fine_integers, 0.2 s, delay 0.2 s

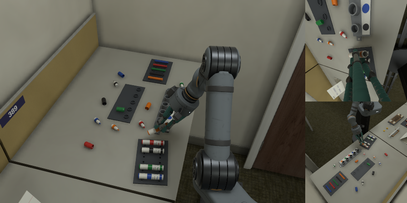R 526 -272 839, 41 24 -88, -40 -82 -42, 25. Base. Camera 71 421 1705, 44 -61 -66, -79 -61 3
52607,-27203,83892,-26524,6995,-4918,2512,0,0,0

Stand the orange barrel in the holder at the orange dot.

58116,-36968,86074,-31100,3590,-4900,2162,4,5,4
